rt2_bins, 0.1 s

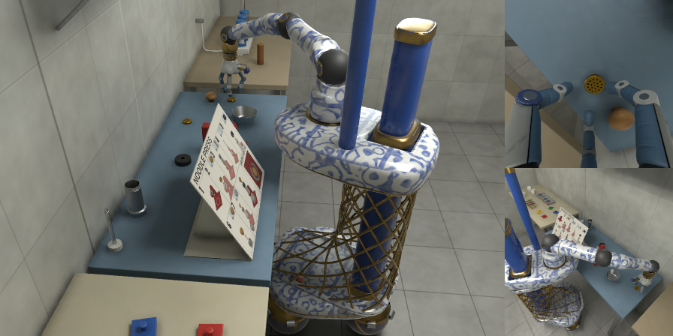R 631 -261 46, 0 -1 -100, 57 82 0, 55, tips 0 -35 146, 30 18 147, -31 18 147. Base. Camera -417 1279 928, 43 -70 -58, -86 -52 -1

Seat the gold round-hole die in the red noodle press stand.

0 127 130 125 128 128 128 157 128 128 128 128 128 128 128 128 128 128 128 128
